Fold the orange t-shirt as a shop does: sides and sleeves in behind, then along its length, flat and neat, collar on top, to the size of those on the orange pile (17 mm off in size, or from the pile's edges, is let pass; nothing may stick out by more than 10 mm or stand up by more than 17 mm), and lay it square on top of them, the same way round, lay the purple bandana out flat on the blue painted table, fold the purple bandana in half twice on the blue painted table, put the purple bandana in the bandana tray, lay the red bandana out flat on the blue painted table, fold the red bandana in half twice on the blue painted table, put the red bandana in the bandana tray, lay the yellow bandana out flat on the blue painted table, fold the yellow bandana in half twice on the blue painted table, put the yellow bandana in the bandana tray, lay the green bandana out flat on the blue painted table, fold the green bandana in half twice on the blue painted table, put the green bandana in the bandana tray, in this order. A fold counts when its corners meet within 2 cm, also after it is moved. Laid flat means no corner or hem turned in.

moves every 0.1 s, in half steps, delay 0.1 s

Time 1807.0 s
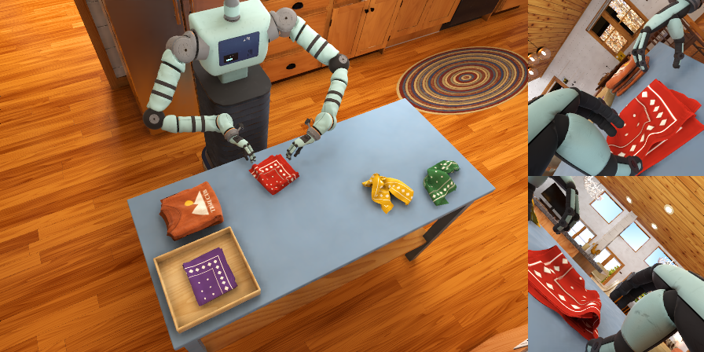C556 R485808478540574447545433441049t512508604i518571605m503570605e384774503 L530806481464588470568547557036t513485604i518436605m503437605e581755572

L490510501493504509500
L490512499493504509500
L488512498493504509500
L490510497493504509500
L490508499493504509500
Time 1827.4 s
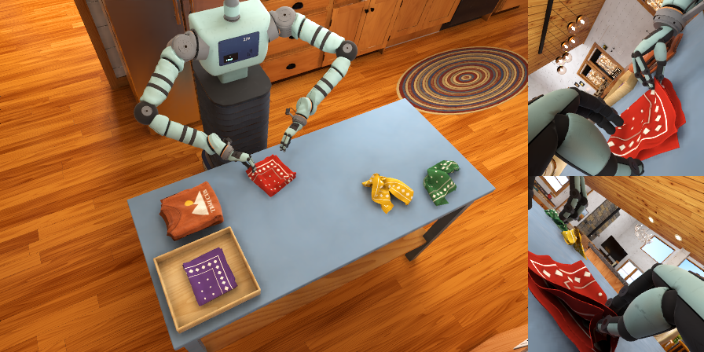C556 R488811466555579474571439466000t513530606i520542606m503542606e383756492 L522804492478586455539551577041t512487605i518434605m503433606e586738573

R502486500 L466498500492478503500e481524476
R500490502 L470500500494478503500
R500490502 L473498497494480503500
R500492500 L475498495494482501500
L477502493494482499500
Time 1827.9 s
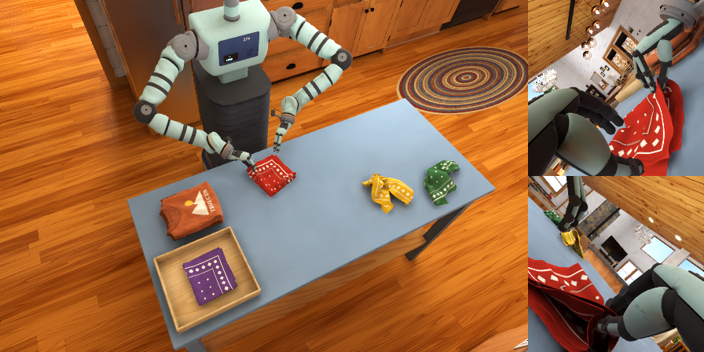C556 R489808465555579474571439466000t513530606i520542606m503542606e383754492 L513805491486583446521556580041t512487605i518434605m503433606e581744567

R500496502 L477502491492482501500
L475504491492482501500
L475506491492482501500
L475506491492482501500e464544484
L475506493492482499500
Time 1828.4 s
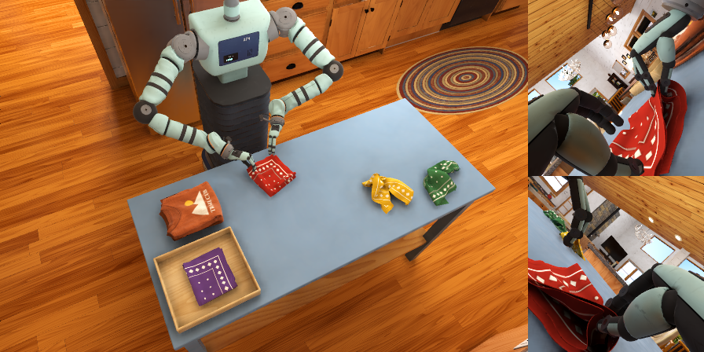C556 R489808465555579474571439466000t513530606i520542606m503542606e383754492 L508806488494580440508560579041t512487605i518434605m503433606e574757563

L477506493494482499500
L479508493494484501500
L481506492494486501500
L483506496494488501500
L488504498496490500500
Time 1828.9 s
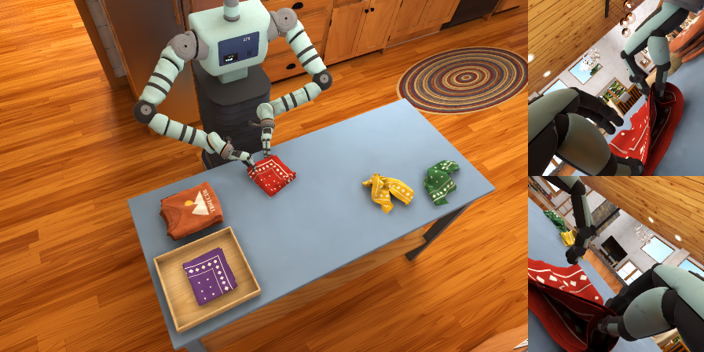C556 R489808465555579474571439466000t513530606i520542606m503542606e383754492 L501809485505576435495565576041t512487605i518434605m503433606e564768561

L492502499496492500500
L494500501
L498498500
hold
hold
hold
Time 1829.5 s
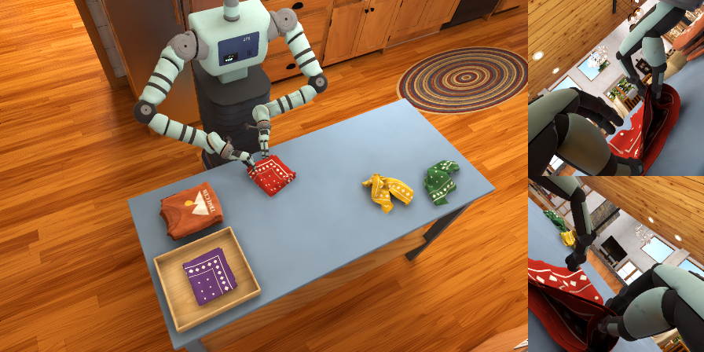C556 R489808465555579474571439466000t513530606i520542606m503542606e383754492 L500810484508574434491567574041t512487605i518434605m503433606e560773561

hold
hold
R500496504
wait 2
R502494502500498500500 L500498502500498498500
R500492502500496500500 L498498500
R500490502500494500500 L498496498500496500500
R500486500500492500500 L498496496e491500491
R500486500500490500500 L495498495500496500500e489500491
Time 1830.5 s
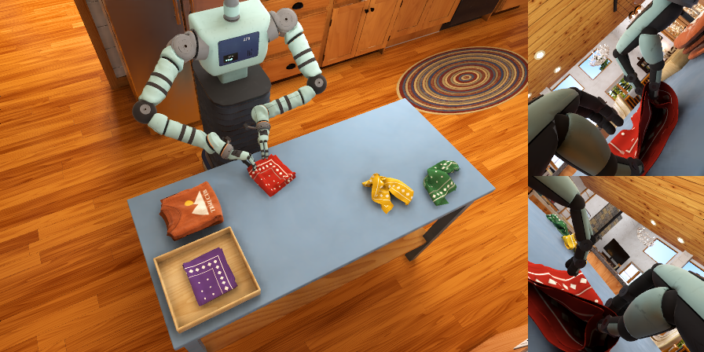C556 R489807465556579476572439468000t513530606i520542606m503542606e382754492 L499810483510574434490567574041t512487605i518434605m503433606e558773561

R500486500500488500500 L495498495500494500500e487504494
R500486500500488500500 L497498494500494500500
R500486500500490500500 L497498494500496500500
R500488500 L497496492
R500492502500496500500 L499498492498498500500
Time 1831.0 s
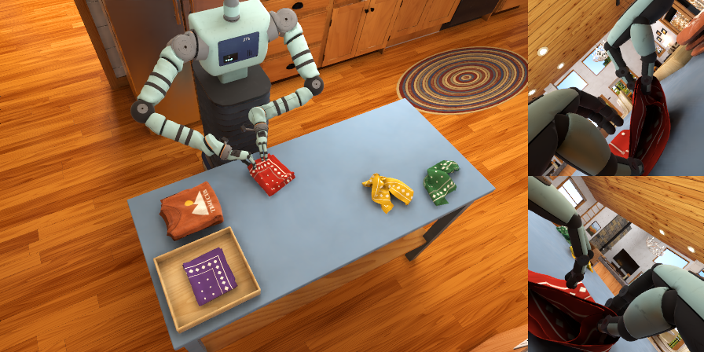C556 R488804465558579482575439476000t513530606i520542606m503542606e380754493 L498810481512575435487567573041t512487605i518434605m503433606e555774559

R500494502 L503498494
L503498492
L505496489
L504496487
L506498487
